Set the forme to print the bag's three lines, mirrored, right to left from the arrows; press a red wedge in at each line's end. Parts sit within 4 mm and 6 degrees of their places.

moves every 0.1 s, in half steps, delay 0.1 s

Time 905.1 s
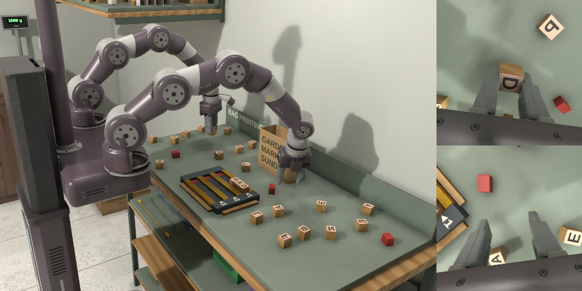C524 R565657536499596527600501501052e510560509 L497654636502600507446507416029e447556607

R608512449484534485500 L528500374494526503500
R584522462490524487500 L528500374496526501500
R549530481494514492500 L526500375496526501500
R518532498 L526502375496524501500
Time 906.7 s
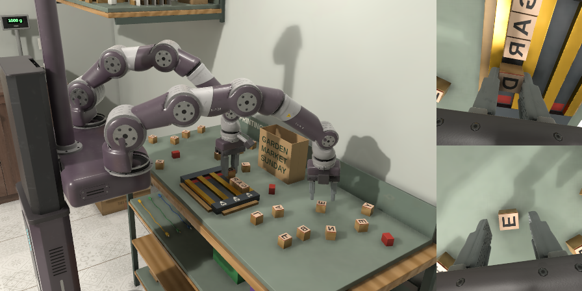C524 R588665526513598515597490478052e518578507 L514665565500600500415500447029e460563569

L497498500
hold
R496496501 L496498501
hold
R496496501
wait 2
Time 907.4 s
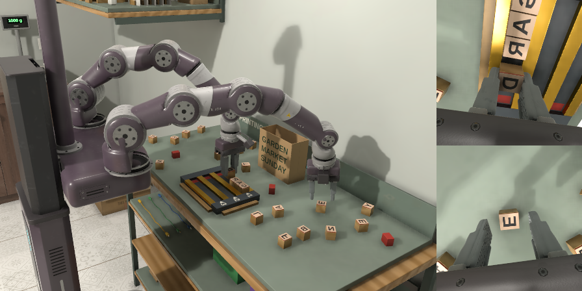C524 R587665527513598515597490478052e518577507 L514665565500600500415500447029e460563569

L499504496497498500500
R497498500500500500496 L500510492496498499500
R496506501 L501512493
R497516503 L499512496
R497522503 L500512497
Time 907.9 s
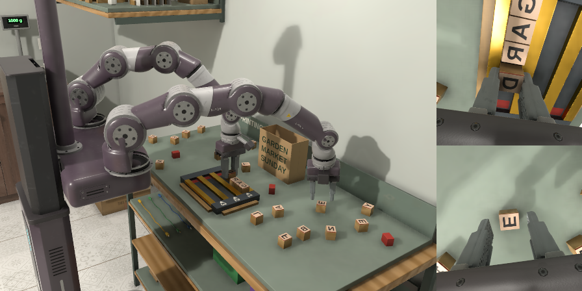C524 R587665527513598515597491478048e518578507 L514667564500600498416499446029e461565569

R499522504499502499500 L500512497
R499518504 L500510497
R500516503 L499508496
R499510501
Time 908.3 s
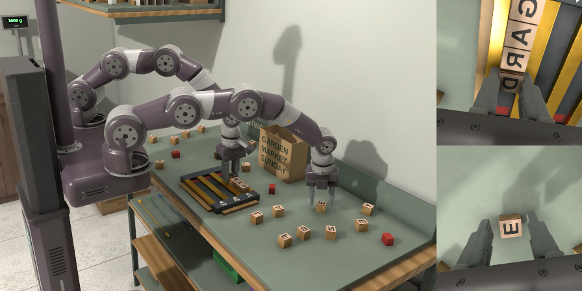C524 R588670527513598515597490478048e519582508 L515670563500600498416499446029e462567568

R499506501500500500460 L499498499500500500510
R497502500500500500460 L499498499500500500507
R497498500500500500469
L499498501
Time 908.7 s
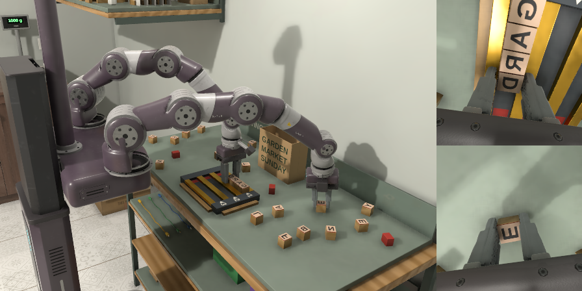C524 R588672528513598515597490478029e520584508 L515670563500600498416499446036e462568568

R497496500 L499496501
R494482497 L497484500
R493462496 L496468501
R487438493499494501500 L485452507500504500500
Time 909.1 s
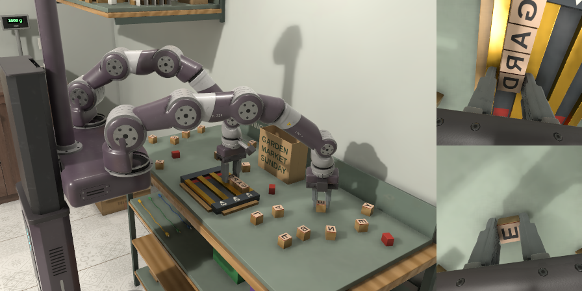C524 R588671527513598515597490478029e519582508 L515669563500600498416499446036e462567568

R477422498499490501500 L468446516500508500500
R444430521497484503500 L437458531500514500500
R409448545497476503500 L406478548500520500516
R391470561497472506500 L392490557500524500500
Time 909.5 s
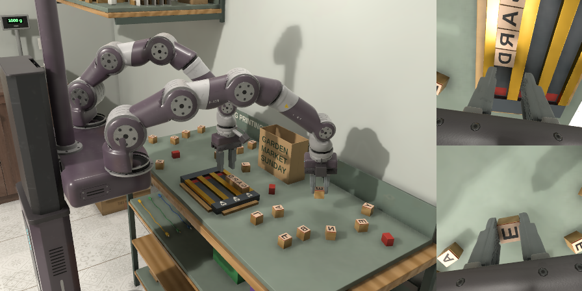C524 R582658528512598515598491484029e515568508 L508660566501600498413500451036e456556570

R384482568497468506500 L388494558501528501500
R384492568499464507500 L389496557501532501500
R385496567499464507500 L391498555501532501500
R384498568499464507500 L389500557501532501500
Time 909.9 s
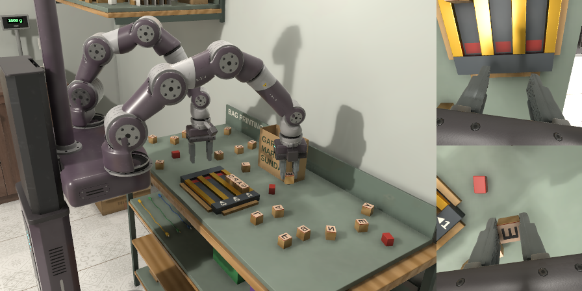C524 R559654542506599515599493508029e504553516 L485658578501600499405500470052e444545577

R384498571500464508500 L388500558501532501500
R384500571502464507500 L388502558501528501500
R385502570502466507500 L395504554501524501500
R385504567503468506500 L413510544503518503500
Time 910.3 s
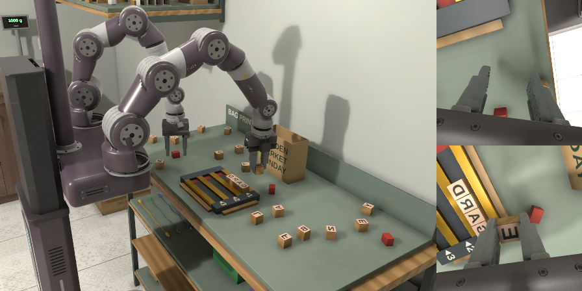C524 R535654556498599514594497533029e494547524 L462659590501600499400501492052e433539584

R392508565503474506500 L433518532503512503500
R416524549501482504500 L462526519501508501500
R444540532501488504500 L486528506
R471544516 L497518500
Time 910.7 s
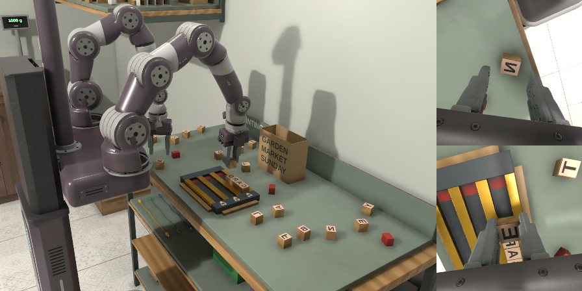C524 R513656570492599514586500551029e486546533 L448662598501600499400501503052e429539590

R490536504
R496520499 L499500499
hold
hold
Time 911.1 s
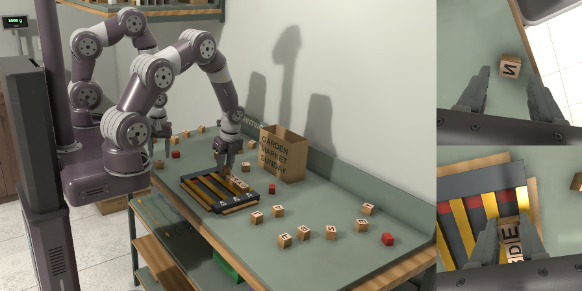C524 R510664572490599514585501553029e487550536 L448665598500600500400500503052e430541591

hold
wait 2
R500500497 L500498497
hold
hold
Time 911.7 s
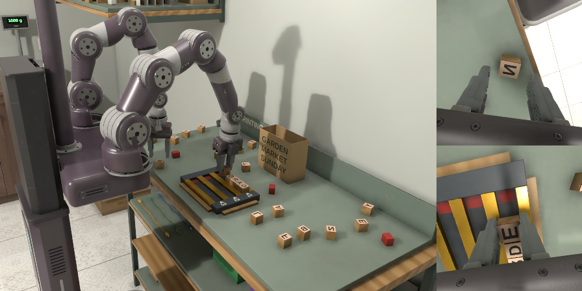C524 R510664572491599514585500553029e487550536 L448665598500600500400500503052e430541590

hold
R503504494503500497500
R507508490
R504510490504500499500
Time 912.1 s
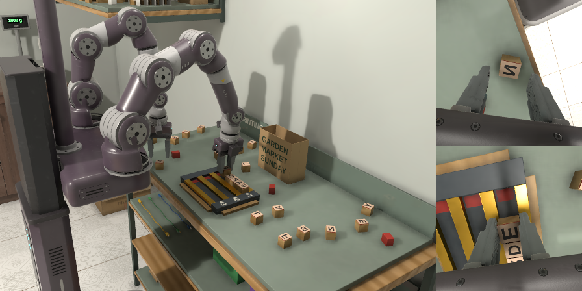C524 R510665571492598515585499553029e487551536 L448665598500600500400500503052e430541590

R503512494
R501514496
R500514494
R501516493
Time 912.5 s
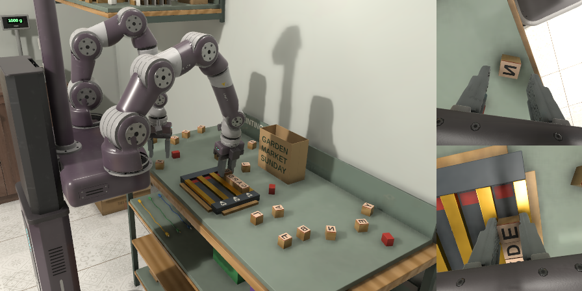C524 R511668570492598517585498553029e488552536 L448665598500600500400500503052e430541590

R503510494
R501502496
hold
hold
